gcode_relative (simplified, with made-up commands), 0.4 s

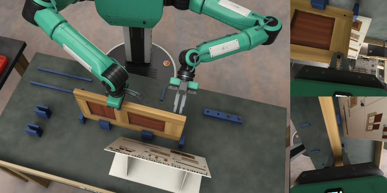R 637 31 253, 0 0 -100, 98 -17 0, 22. L 634 260 251, 86 -13 -49, 15 99 -1, 11. Base. Camera 1111 188 1244, -47 -6 -88, -11 99 -1

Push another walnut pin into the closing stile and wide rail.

T1 G91 G1 X0.0 Y0.0 Z0.0 A0.0 B0.0 C0.0 S0.3
T2 G91 G1 X7.4 Y-0.8 Z-0.3 A0.0 B0.0 C0.0 S0.0
M100 (base) -0.2 0.0 0.1
